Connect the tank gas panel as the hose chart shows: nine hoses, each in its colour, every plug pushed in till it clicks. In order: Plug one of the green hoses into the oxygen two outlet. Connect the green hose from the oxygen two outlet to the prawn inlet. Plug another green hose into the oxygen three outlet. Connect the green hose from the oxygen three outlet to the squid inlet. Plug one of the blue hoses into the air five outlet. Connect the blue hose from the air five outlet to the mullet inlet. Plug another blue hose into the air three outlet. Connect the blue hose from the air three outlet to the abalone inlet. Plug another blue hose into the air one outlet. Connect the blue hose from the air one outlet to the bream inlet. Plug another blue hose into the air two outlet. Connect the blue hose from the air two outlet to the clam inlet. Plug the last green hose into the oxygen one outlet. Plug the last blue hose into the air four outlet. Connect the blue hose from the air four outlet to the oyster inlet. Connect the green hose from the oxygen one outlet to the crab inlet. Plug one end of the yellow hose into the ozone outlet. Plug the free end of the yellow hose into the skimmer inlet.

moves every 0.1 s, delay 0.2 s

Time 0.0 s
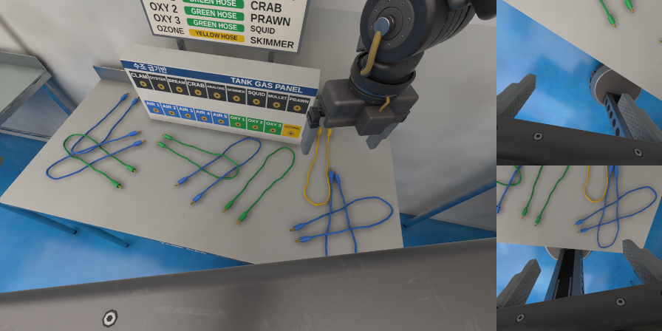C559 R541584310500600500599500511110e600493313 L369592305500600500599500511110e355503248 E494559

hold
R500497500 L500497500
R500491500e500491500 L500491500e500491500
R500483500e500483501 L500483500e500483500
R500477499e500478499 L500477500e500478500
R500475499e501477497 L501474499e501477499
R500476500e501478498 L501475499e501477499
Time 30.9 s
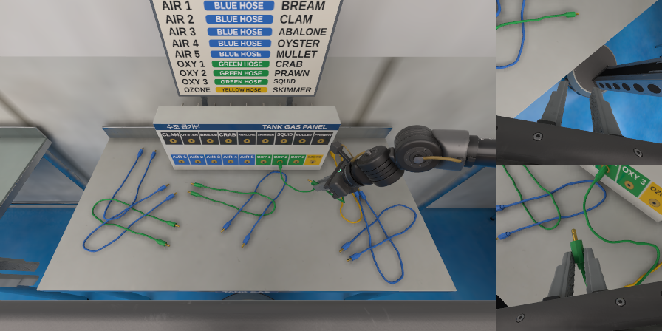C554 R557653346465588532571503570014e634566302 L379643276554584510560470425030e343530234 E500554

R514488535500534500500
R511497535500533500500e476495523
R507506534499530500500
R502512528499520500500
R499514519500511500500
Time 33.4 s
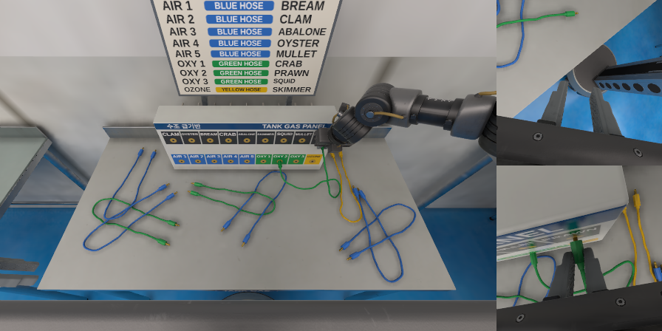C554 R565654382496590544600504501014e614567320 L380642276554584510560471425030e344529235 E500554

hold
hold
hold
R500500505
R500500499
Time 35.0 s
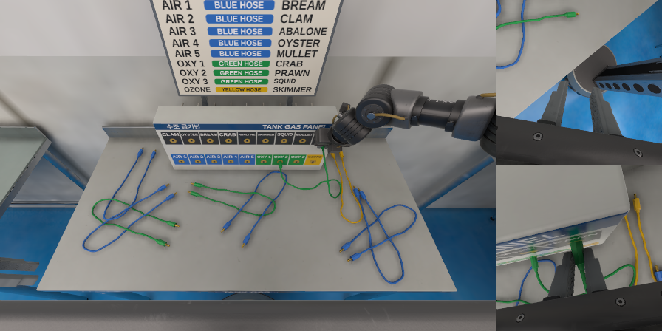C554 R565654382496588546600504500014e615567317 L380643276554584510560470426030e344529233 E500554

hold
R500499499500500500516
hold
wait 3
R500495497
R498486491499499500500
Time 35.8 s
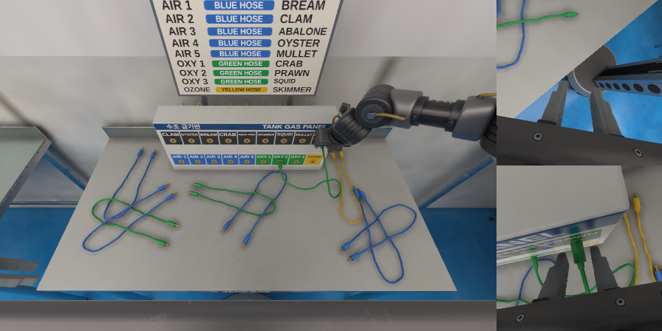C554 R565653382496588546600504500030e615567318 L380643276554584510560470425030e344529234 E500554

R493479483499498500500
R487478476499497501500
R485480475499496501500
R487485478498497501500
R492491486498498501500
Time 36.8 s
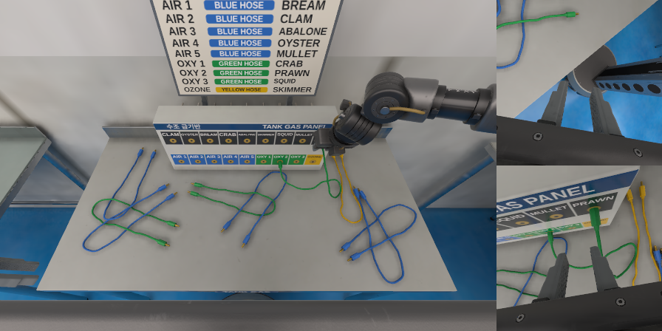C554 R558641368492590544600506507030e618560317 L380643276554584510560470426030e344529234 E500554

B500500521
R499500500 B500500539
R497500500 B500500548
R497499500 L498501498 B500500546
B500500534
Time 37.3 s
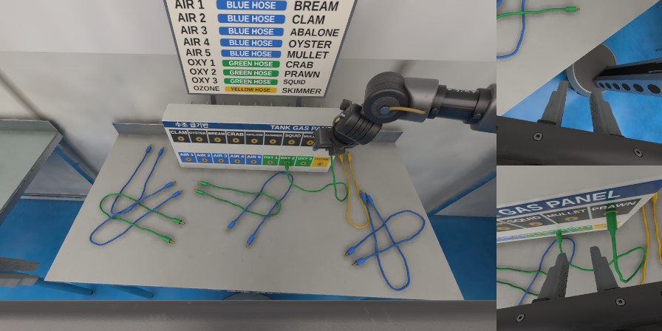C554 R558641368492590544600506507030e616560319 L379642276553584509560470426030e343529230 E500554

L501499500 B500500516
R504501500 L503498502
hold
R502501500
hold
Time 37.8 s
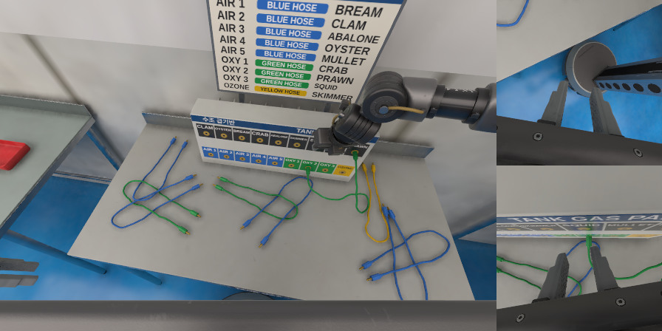C554 R558641369492590544600506506030e618560317 L380642276554584510560470425030e344529234 E500554

hold
hold
hold
hold
R485506498500494499500
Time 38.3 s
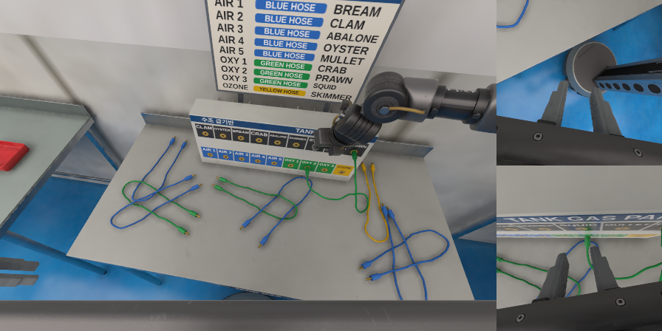C554 R558641368492590544600506507030e619560317 L380643276554584510560470425030e344529234 E500554

R467512496501488499500
R452517495501484498500
R443519493501481498500e464513517
R440521492502479498500
R441522492502478498500
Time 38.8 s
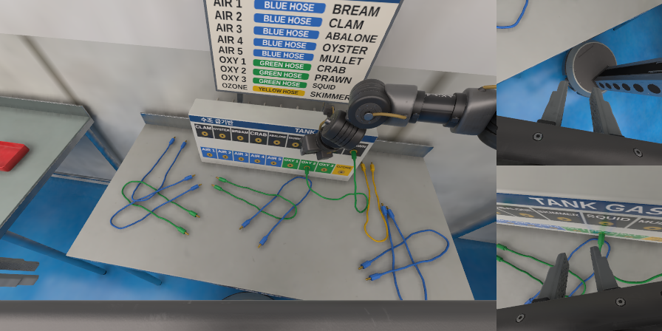C554 R542647367486590542597503526030e607566323 L380642276554584510560470425030e344529234 E500554

R440522491502478498500e457517512
R441521492502479498500e456514510
R440522492502479499500e455516507
R439523492502479499500e455517504
R442527492502479500500e454518501
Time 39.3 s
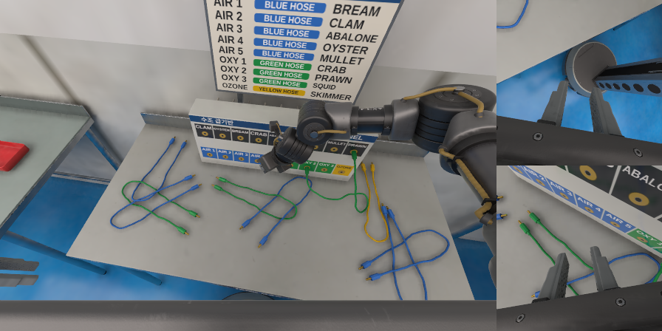C554 R509659362473589537579498562030e583575329 L379643276554584510560470425030e343529234 E500554

R446531494501480501500
R458538498500485503500
R469543500498489504500
R482538502497493504500
R492527502498496503500
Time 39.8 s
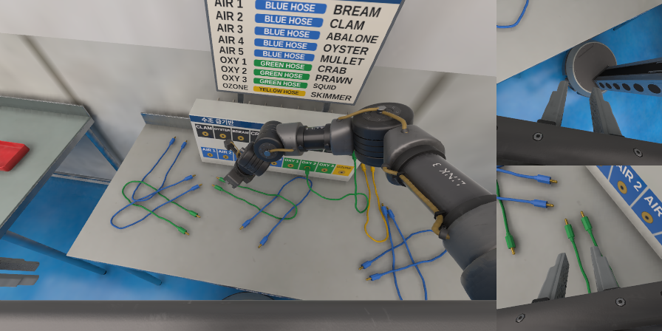C554 R481677359461588526553498585030e561588326 L380643276554584510560470426030e344529234 E500554

R498514502499499502500
hold
hold
hold
hold
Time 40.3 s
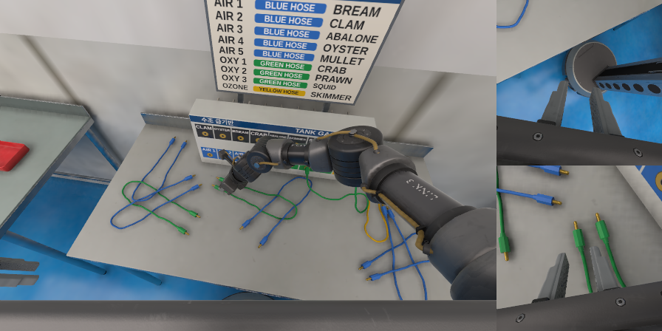C554 R477687360456587522549503587030e556593323 L380643276554584510560470426030e344529234 E500554

hold
R493514503503499498496
R486526507505498497500e467513488
R486524506504498498500
R490516505
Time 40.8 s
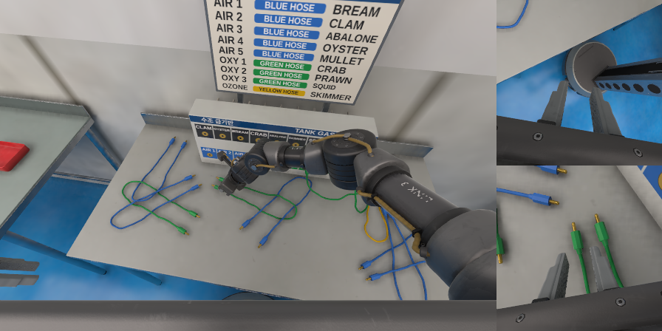C554 R474692361458587524547499588026e549596320 L379642276554584510560470426030e343529234 E500554

R495510502
R498506501
hold
hold
R500500501500500500474
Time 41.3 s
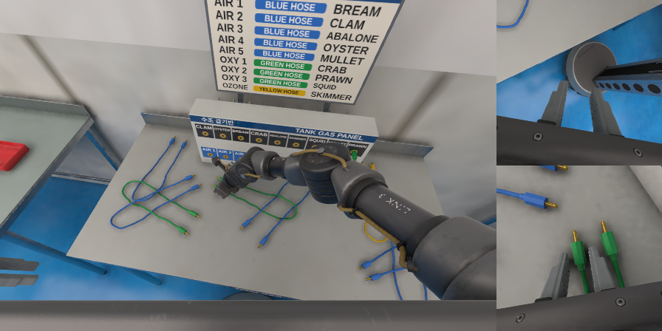C554 R471698363458587525547497588026e542600316 L379642276554584510560470425030e344529234 E500554

hold
hold
hold
hold
hold
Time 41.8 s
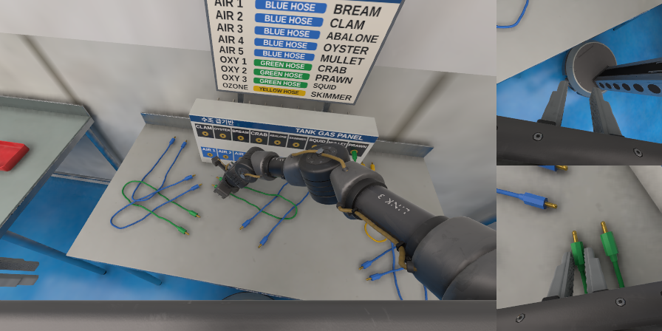C554 R471698363458587525547497588014e542600316 L380642276554584510560470425030e344529234 E500554

hold
hold
R505484499500502499500
R512467497500505499500
R527460496499512499500e544473522
R543462495498519499500
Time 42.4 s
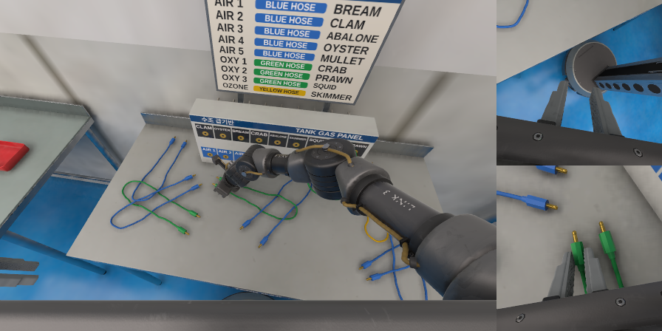C554 R474691363460588527550496587014e549595321 L380643276554584510560470426030e344529234 E500554

R557473495499522499500
R563486494500523499500e555495501
R567494494500523499500e552497497
R568497495500522499500e550500493
R567499495500522499500e548502489
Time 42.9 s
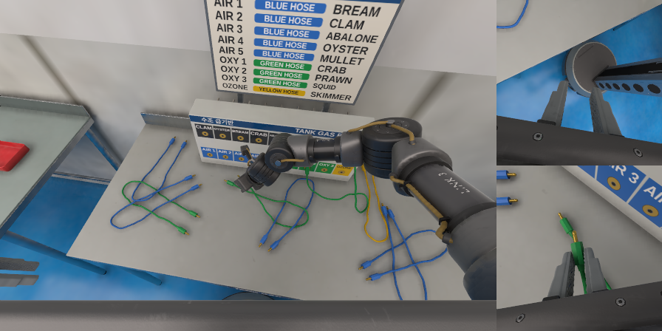C554 R504678360475588540580496560014e578589325 L380643276554584510560470425030e344529234 E500554

R568500495501522499500e544500487
R569499494501522498500e542499486
R568499494500522498500e539499485
R568499494500523498500e537498484
R566500496501522498500e532497484
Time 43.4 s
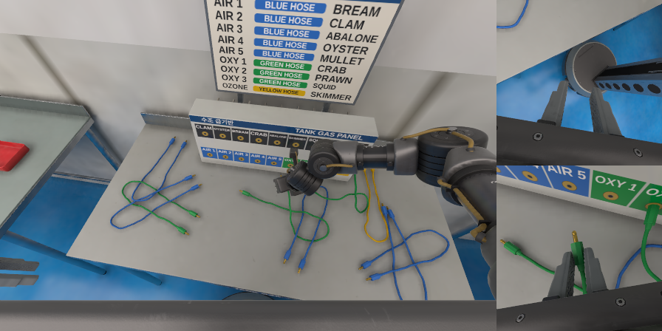C554 R541677357495588547597494523014e603588318 L380642276554584510560470426030e344529234 E500554

R564503503502522495500e521498489
R557506509502521493500e507501495
R535511515501514494500
R514514517500507496500
R502510511
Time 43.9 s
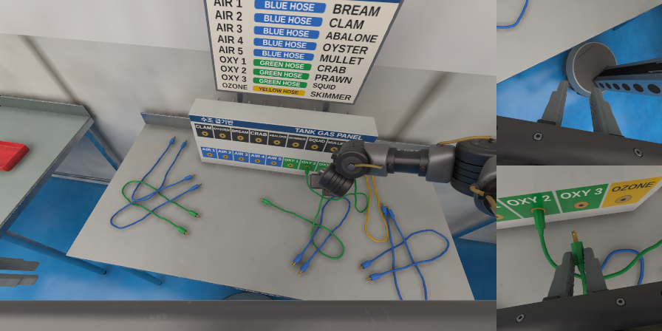C554 R571681361520586547598485485014e612588313 L379642276554584510560470425030e343529234 E500554

hold
hold
hold
hold
R501503503
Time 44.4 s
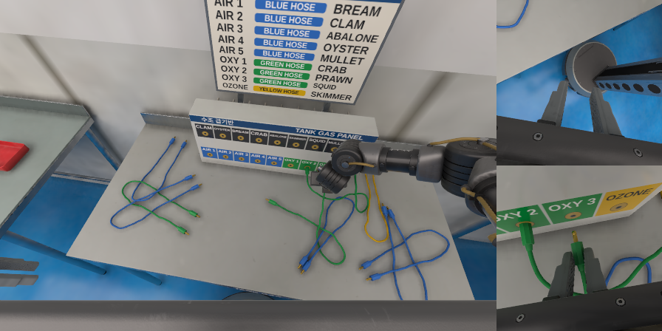C554 R572683363522586546597484484014e610590313 L380642276554584510560470425030e344529234 E500554

R503505505501499499500
R503505506
R503503507
R502501507
R501500507
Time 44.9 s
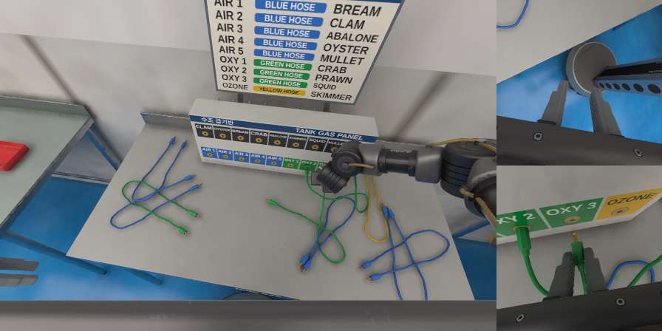C554 R573685365522585547597484484014e609590313 L380642276554584510560470425030e344529234 E500554

R502499509
R502499510
R501499510
R502500510
R502499512
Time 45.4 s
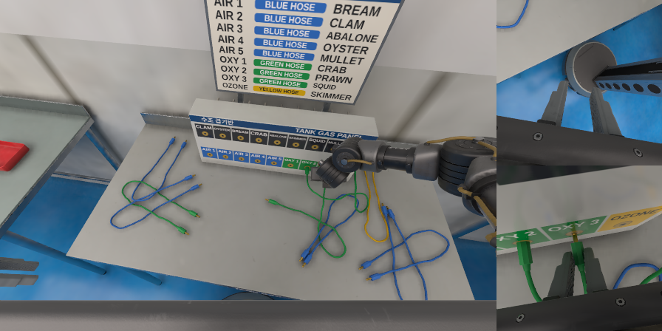C554 R574685370522586547597484485014e608590314 L380642276554584510560470425030e344529234 E500554

R502499513
R502500514
R503500515
hold
R502500511
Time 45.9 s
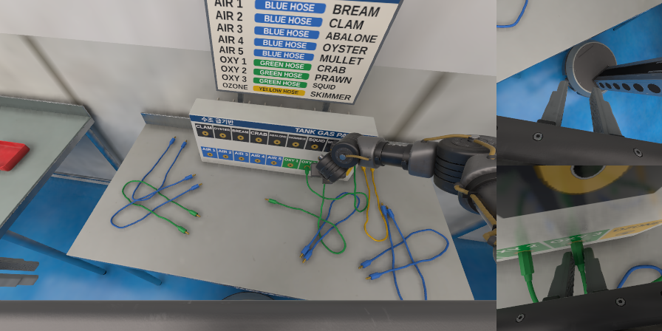C554 R574685373522586546597484485014e607590316 L380642276554584510560471425030e344529235 E500554

hold
hold
R501500504e502497500
R500499499e504497499
R500499498
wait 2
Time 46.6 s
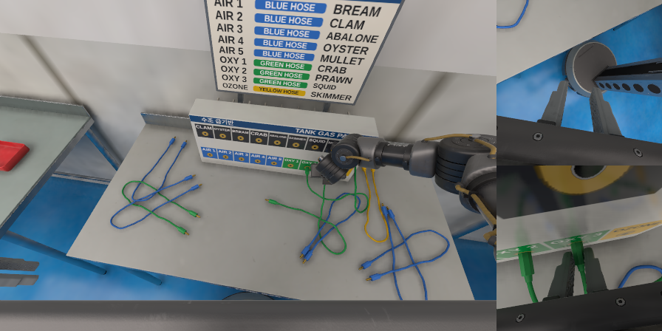C554 R574685371522586547597484484014e607589314 L379643275554584509560470426030e343529233 E500554

hold
R500500500500500500500
hold
hold
hold
R500500499500500500515
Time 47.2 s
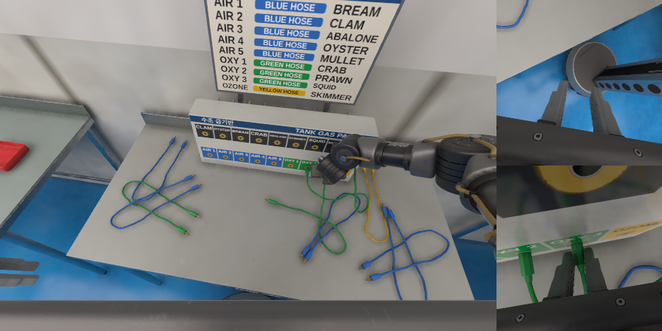C554 R574685372522586547597484485014e607589315 L380643276554584510560470426030e344529234 E500554

hold
hold
hold
R500499499
R498489494500498500500
R494478487500494501500
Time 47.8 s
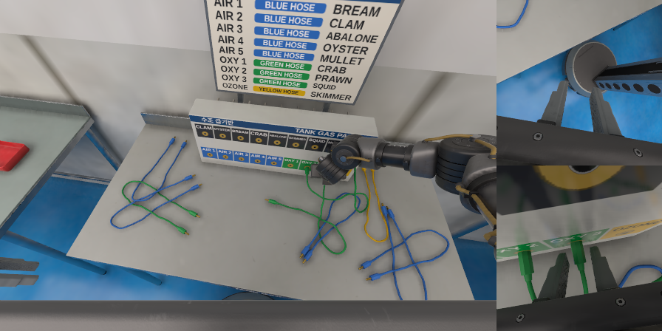C554 R574685372522586547597484485029e607589315 L380643276554584510560470425030e344529234 E500554

R485477479499485503500
R476482474498475504500
R467489473498469503500e520486493
R461495475498467503500e511491496
R458500477498466503500e505496498
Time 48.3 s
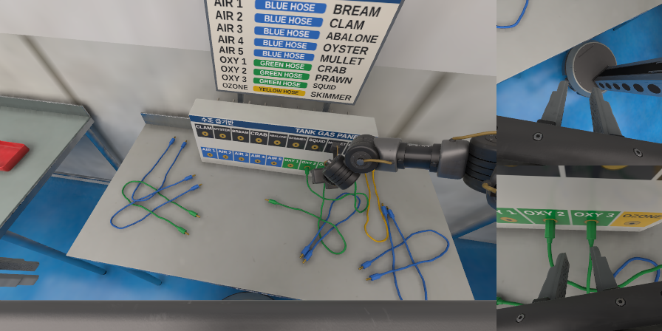C554 R564675361501587549598488519029e618582312 L379642276554584510560470425030e343529234 E500554

R456503477498466503500e501499500
R457504478498466503500e495501503
R459507479497466503500e490502506
R464513483497468503500e485505508
R469519488498470503500
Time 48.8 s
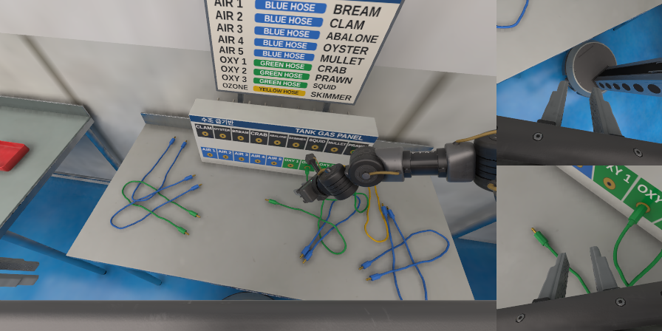C554 R539677347467588533563495577029e616582313 L380643276554584510560470425030e344529234 E500554

R478522494498476502500
R487521499498484502500
R494514500499491502500
hold
hold
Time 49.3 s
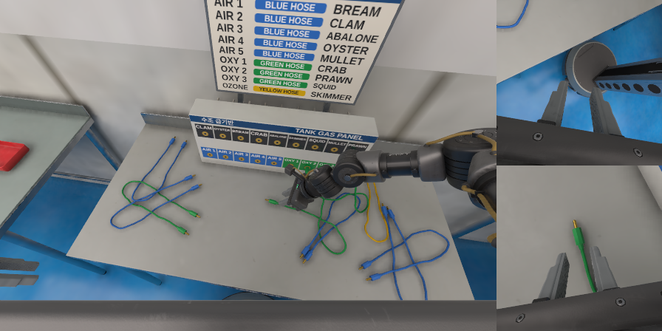C554 R531687345455588518535499594029e609587315 L380643276554584510560470426030e344529233 E500554

hold
R500500500
hold
hold
R500501501
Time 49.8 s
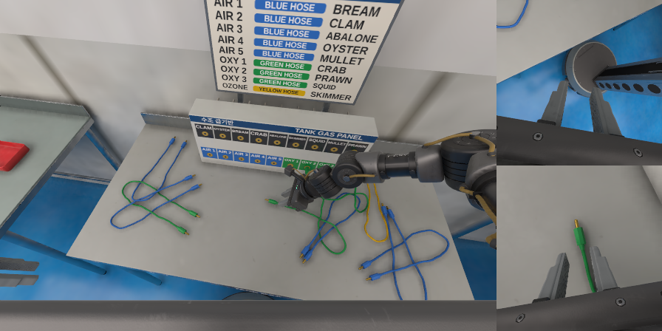C554 R531687345455588518535499594029e609587315 L380643276554584510560470426030e344529234 E500554

hold
hold
R492512504499498499496
R485524508498496499500
R485524507
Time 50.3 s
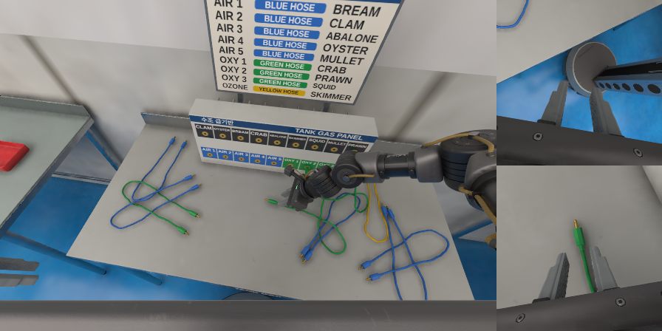C554 R529689346455588517534499594029e606588316 L379642276554584510560470425030e343529234 E500554

R490517504
R495510501
R498505500
hold
hold
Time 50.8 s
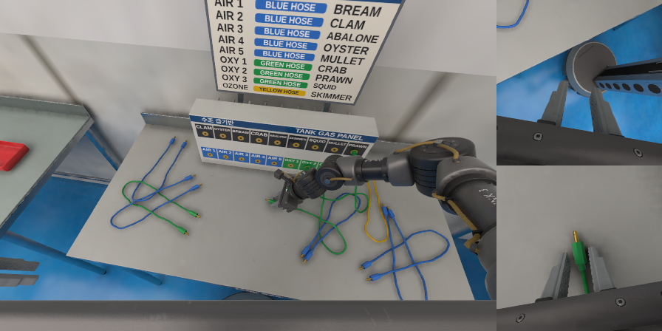C554 R525697348455588515532500595025e598594317 L380643276554584510560470425030e344529234 E500554

R500500500500500500474
hold
R500500500
Re497497503
hold
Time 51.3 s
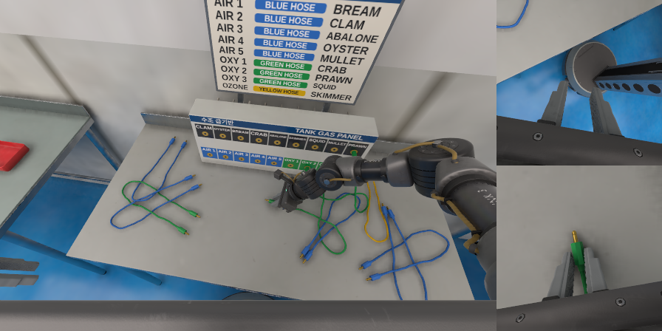C554 R525698348455588515532500595014e598595316 L380643276554584510560470426030e344529234 E500554

hold
hold
R501483500500504500500
R504467500499510499500
R508459501498520499500
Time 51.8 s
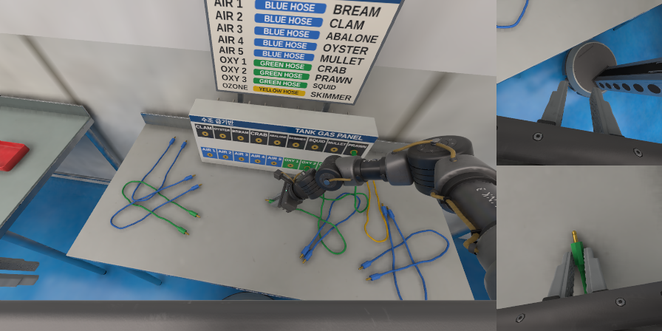C554 R525695348456588516534500594014e599592317 L380643276554584510560470426030e344529234 E500554

R511457501497529500500e522481498
R519456504496533502500e524479497
R527456508496535504500e527478494
R533457511495535506500e528478491
R537457512495534507500e528475490
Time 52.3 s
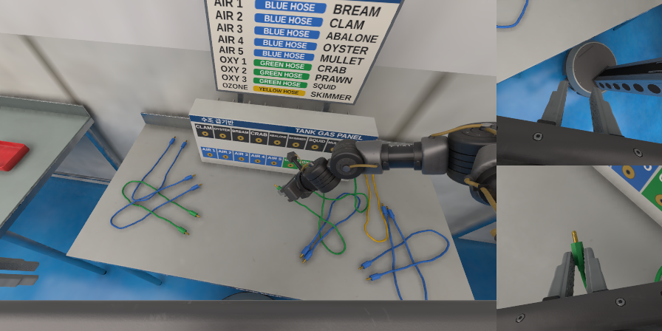C554 R533671350466589532577506564014e612581316 L380642276554584510560470426030e344529234 E500554

R539458513497534507500e526474490
R537461515498534507500
R531470519499533505500
R523482523500530503500
R512497524501521501500
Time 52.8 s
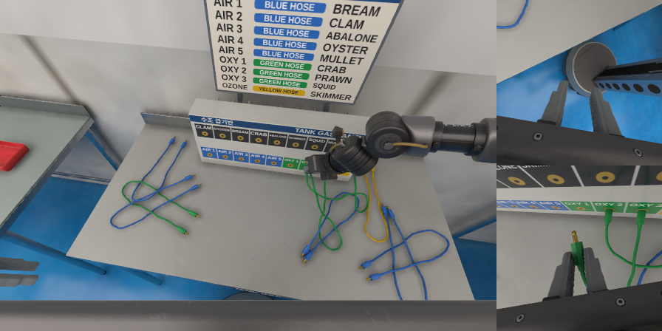C554 R554649359482587546598521500014e624569311 L379642276554584510560470425030e343529234 E500554

R503509520501512499500
R500509511
hold
hold
hold
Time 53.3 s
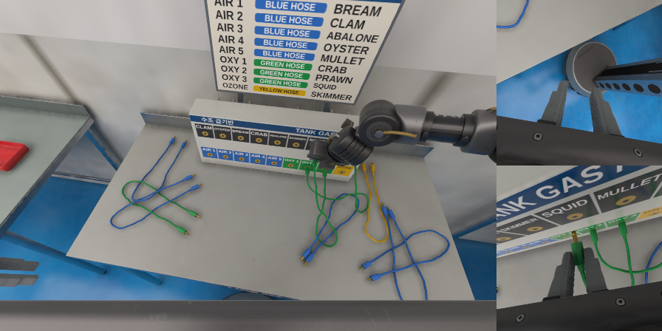C554 R556651366490586549597520485014e620570314 L380642276554584510560470426030e344529233 E500554

R500500500
hold
R500502502
R501504503500501500500
R502505505
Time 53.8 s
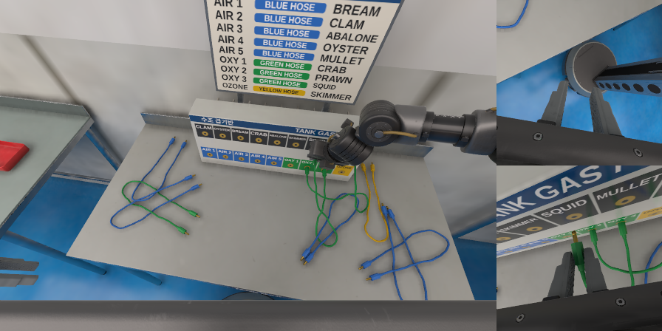C554 R556652366490586549597520485014e620570314 L380642276554584510560470426030e344529233 E500554

R503504506
R502502507e500498501
R502501507e500498501
R501500508e498498502
R501500508
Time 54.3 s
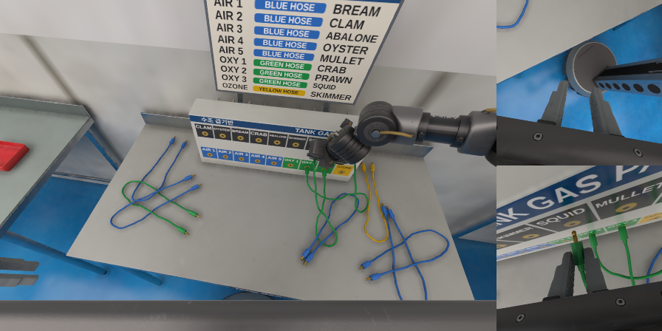C554 R557654369490586550597520484014e619571314 L380642276554584510560470425030e344529234 E500554

R502499510
R502499510
R502500512
R502500514
R502500514
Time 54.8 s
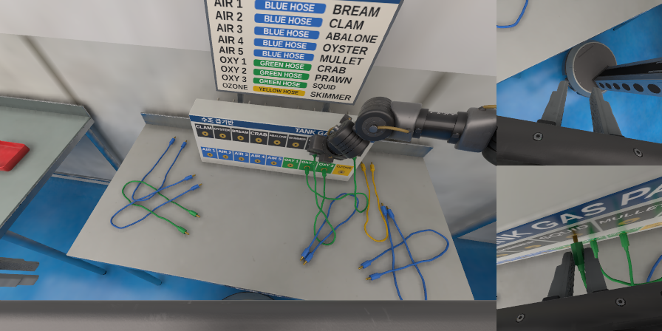C554 R557654374490587549597520484014e618570316 L380643276554584510560470425030e344529234 E500554

R502500516
R502501516
hold
hold
hold
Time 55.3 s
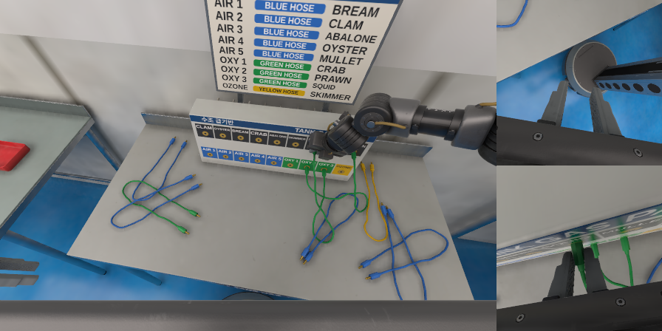C554 R558654377490587548597520484014e617571318 L380642276554584510560471425030e344529235 E500554

R500500506
R499500501
R499500500 L500500502
R499500500 L500500500
hold
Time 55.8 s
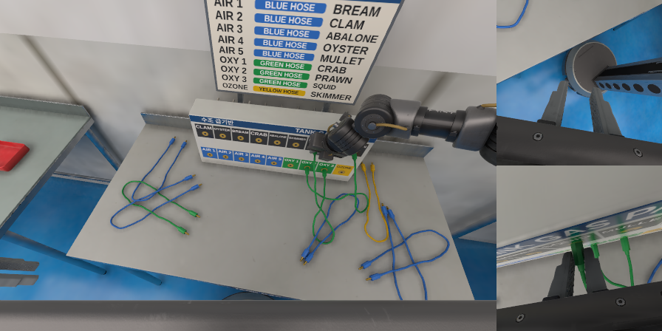C554 R557653374490587549597520484014e617571315 L379642276554584510560470426030e343529233 E500554

R499500500
R499500500501500500515
hold
hold
hold
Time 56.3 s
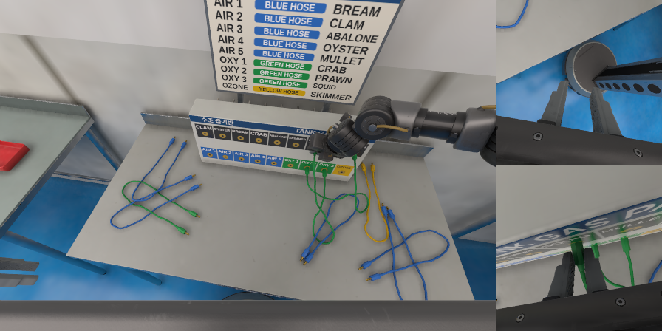C554 R557654375490586550597520484021e618571315 L379643276554584510560470426030e343529234 E500554

R500498498500499500500
R501487492500495500500
R501475485500489499500e514480494
R500472478500480497500
R498476473500471496500
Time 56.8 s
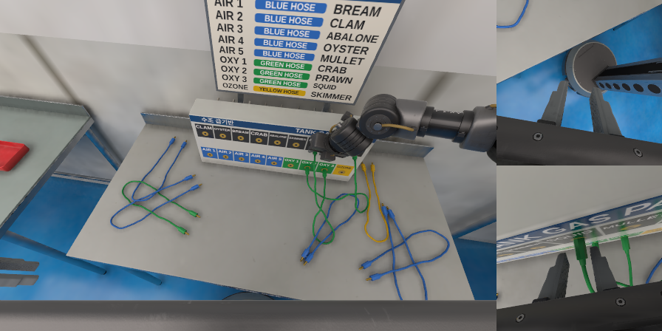C554 R558648371487586549598520492029e621567313 L380643276554584510560470426030e344529233 E500554

R499488469501467495500
R501498466501465495500
R504506465501465495500
R505509465502466495500e519499481
R506512463502466496500e518499481
